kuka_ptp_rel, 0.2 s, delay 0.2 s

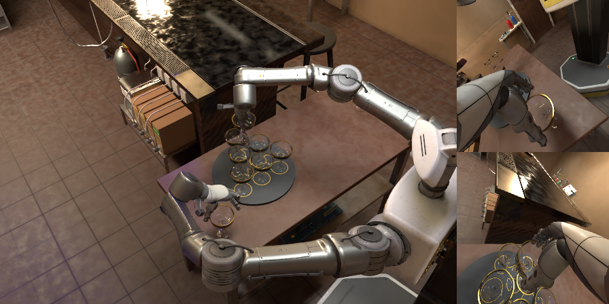R joints 108 20 -90 44 -102 92 -90, 767 0 254, 0 0 -100, 68 -73 0, 82, tips 11 3 134, 26 100 136, 7 103 136, -11 100 131. L joints 80 74 -93 82 -39 73 81, 580 307 142, 0 0 -100, 29 96 0, 104, tips 9 9 133, 25 -111 135, 7 -111 136, -11 -111 131. Torso joints 615. Base. Camera -78 864 1368, 50 -46 -73, -72 -69 -5

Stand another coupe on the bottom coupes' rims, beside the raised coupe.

R: PTP_REL {A1 -0.33, A2 0.02, A3 -0.15, A4 0.47, A5 -0.11, A6 -0.25, A7 0.54}
R: GRIP(67.0)
R: SET_thumb({thumb_x 0.0, thumb_y -2.5, thumb_z 0.0})
R: SET_index({index_x -0.3, index_y 1.1, index_z 0.2})
R: SET_middle({middle_x -0.4, middle_y 1.0, middle_z 0.0})
L: PTP_REL {A1 -0.93, A2 -0.46, A3 -0.07, A4 -0.10, A5 -0.22, A6 -0.89, A7 -0.49}
L: GRIP(92.3)
L: SET_thumb({thumb_x 1.2, thumb_y -6.4, thumb_z -0.1})
L: SET_index({index_x 0.0, index_y 5.9, index_z -0.1})
L: SET_middle({middle_x -0.5, middle_y 6.5, middle_z 0.1})
L: SET_ring({ring_x -0.1, ring_y 7.1, ring_z 0.1})
